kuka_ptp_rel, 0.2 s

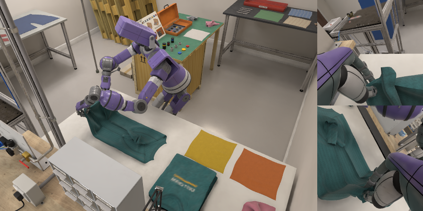R joints 87 10 -54 110 51 -90 5, 458 101 994, 16 -6 -98, 35 94 0, 1, tips 16 41 123, 20 57 125, 4 57 125, -12 52 122. L joints 81 33 -20 83 54 -88 4, 629 230 994, -5 -16 -98, -95 30 0, 3, tips 16 -40 123, 21 -58 125, 4 -58 125, -13 -53 122. Torso joints 412. Base. Camera 583 1475 2067, -26 -70 -67, -93 36 -2

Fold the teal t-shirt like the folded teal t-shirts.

R: PTP_REL {A1 2.61, A2 -0.75, A3 -1.65, A4 0.56, A5 0.29, A6 -0.66, A7 2.79}
R: GRIP(0.0)
L: PTP_REL {A1 0.10, A2 1.07, A3 1.30, A4 0.86, A5 1.35, A6 -1.11, A7 0.51}
L: GRIP(0.0)
SET_torso({t1 -1.1})
